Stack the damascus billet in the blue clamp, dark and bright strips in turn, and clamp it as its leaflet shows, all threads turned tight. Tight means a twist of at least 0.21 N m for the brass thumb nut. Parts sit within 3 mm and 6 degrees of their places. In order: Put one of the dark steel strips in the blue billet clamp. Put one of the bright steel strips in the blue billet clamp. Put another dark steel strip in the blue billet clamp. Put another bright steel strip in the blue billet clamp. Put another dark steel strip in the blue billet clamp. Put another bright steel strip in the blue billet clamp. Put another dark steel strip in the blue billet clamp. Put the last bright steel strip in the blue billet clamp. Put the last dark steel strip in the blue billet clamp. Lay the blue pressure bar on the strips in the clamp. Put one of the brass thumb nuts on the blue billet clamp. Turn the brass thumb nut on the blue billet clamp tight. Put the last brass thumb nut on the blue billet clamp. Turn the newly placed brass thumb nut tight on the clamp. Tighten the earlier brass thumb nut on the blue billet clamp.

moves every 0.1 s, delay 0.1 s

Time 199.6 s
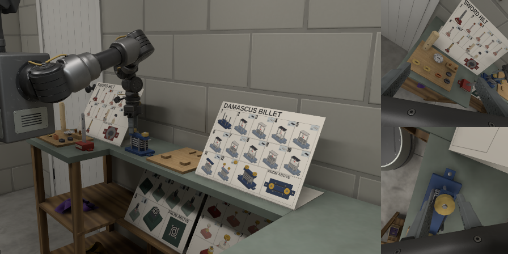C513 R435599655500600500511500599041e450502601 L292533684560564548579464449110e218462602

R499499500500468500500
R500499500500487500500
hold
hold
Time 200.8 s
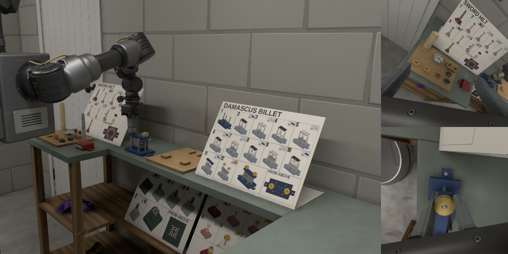C513 R435598655500600499553500585031e450504601 L292533684560564548579464449110e218462602

R501500500500553500500e505508498
R501500500500550500500
R501500500500533500500
R501500500500513500500
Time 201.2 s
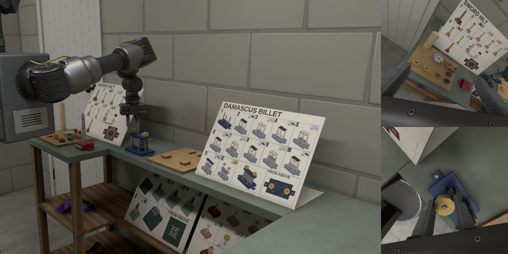C513 R435598655500600500596500528031e452509600 L292533684560564548579464449110e218462602

hold
hold
R501500500500498500511
R501500500500492500500
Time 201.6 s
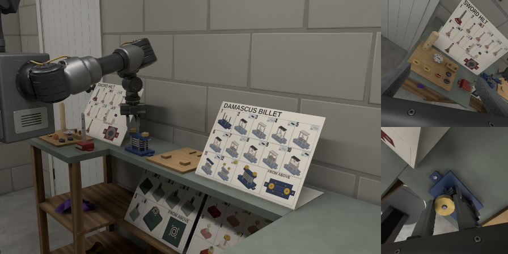C513 R435598655500600500597500523031e453509600 L292533684560564548579464449110e218462602

R501500500500474500500 L500500500
R500500500500456500500
R499500500500447500500
R499500500501445500500
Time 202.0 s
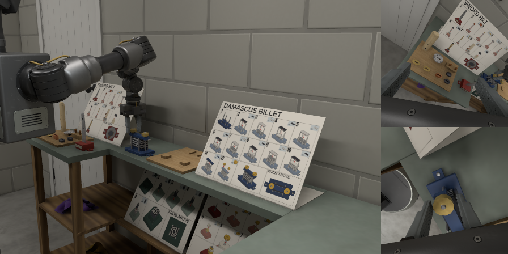C513 R435599655500600499578500563042e452507600 L292533684560564548579464449110e218462602

R499500500500446500500
R500500500500446500500
R500499500500445500500
R500500499500449500500
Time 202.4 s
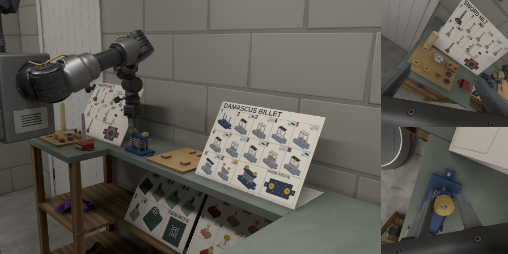C513 R435599656500600500509500600042e449503601 L292533684560564548579464449110e218462602

R500500499500468501500
R500500500500488501500
R501499500500498500500
hold
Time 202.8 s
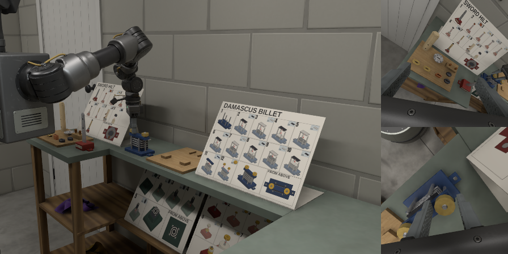C513 R435599655500600500470500595042e448500601 L292533684560564548579464449110e218462602

R500500500500501500460
R500500500500502500500
R500500500500507500500
R500500500500525500500
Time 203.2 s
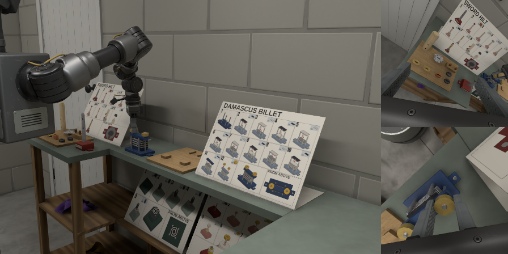C513 R435599655500600500472500596031e448500601 L292533684560564548579464449110e218462602

R501500500500544500500
R501500500500553500500
R501500500500555500500
R501500500500555500500 L501500500
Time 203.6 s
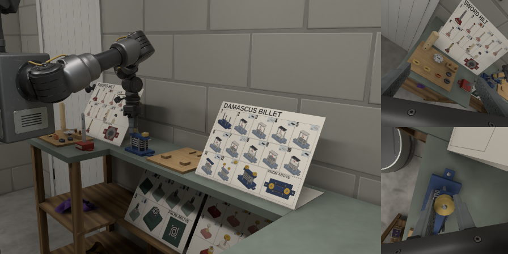C513 R435599655500600500534500594030e450503601 L292533684560564548579464449110e218463602

R501500500500554500500e504509500
R501500500500555500500
R501500500500551500500
R501500500500533500500
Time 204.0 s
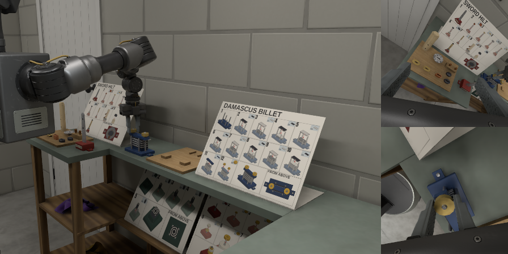C513 R435599655500600500591500542030e452508600 L292533684560564548579464449110e218462602

hold
hold
hold
R501500500500498500511
R501500500500493500500
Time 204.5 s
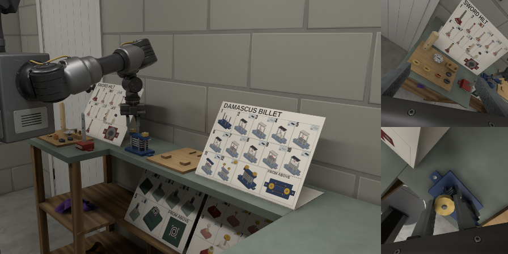C513 R435599655500600500597500524030e453510600 L292533684560564548579464449110e218462602

R501500500500475500500
R500500500500456500500
R499499500500447500500 L499500499
R499499500500446500500
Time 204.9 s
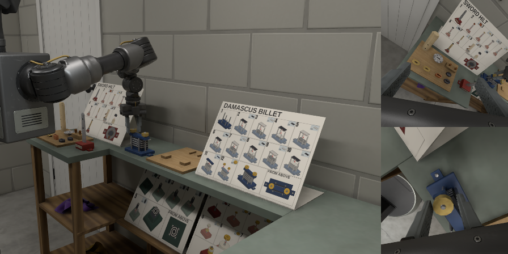C513 R435599655500600500584500555041e452508600 L293533684560564548579464449110e218462602

R499500500500446500500
R500500499500447500500
R501500499500447500500
R501500500500449500500
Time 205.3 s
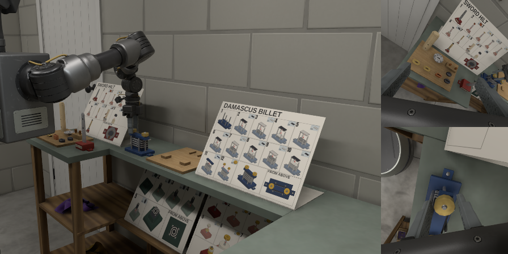C513 R435599655500600500521500598041e450503601 L292533684560564548579464449110e218462602

R500500500500468500500
R499500500500488500500
hold
R501499500
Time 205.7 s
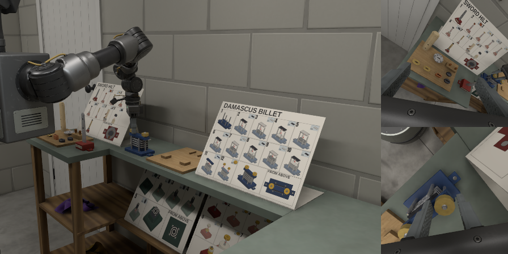C513 R435599655500600500472500596041e448500601 L292533684560564548579464449110e218462602

R501499499500501500460
R501500499500503500500
R500500500500507500500
R500500500500525500500
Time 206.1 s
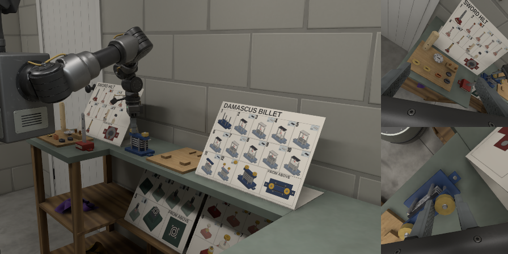C513 R435599655500600500474500596031e448500601 L292533684560564548579464449110e218462602

R501500499500543500500e504506499 L501499500
R501500499500552500500
R501500499500554500500
R501500500500555500500
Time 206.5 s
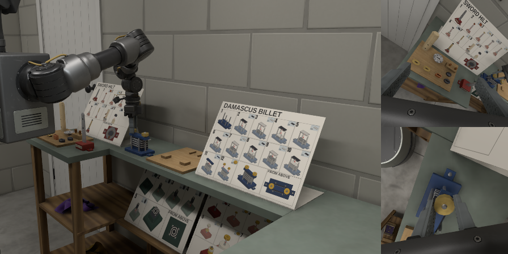C513 R435599655500600500525500597030e450502600 L292533684560564548579464449110e218462602

R501500500500554501500
R501500500500554500500
R501500500500550500500
R501500500500532500500
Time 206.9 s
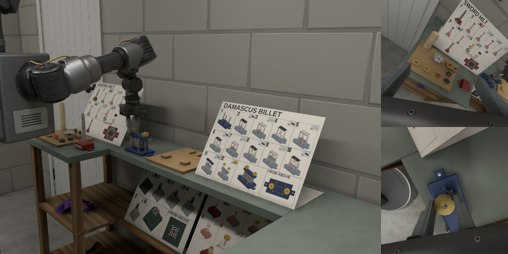C513 R435599655500600500591500542030e453509600 L292533684560564548579464449110e218462602

R501500500500512500500
hold
hold
R502500500500498500511
